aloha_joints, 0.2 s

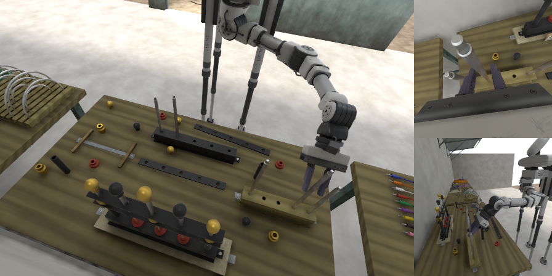R joints -69 87 80 62 90 53 10, 906 411 1019, 70 0 -71, 0 -100 0, 33. Torso joints 665. Base. Camera 1247 164 1556, -61 -15 -78, -30 95 5
[-1.208, 1.523, 1.392, 1.078, 1.576, 0.932, 0.175, 0.30, 0.665, 0.000, 0.000, 0.000]

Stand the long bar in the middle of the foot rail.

[-1.209, 1.523, 1.392, 1.078, 1.576, 0.932, 0.175, 0.00, 0.665, 0.000, 0.000, 0.000]
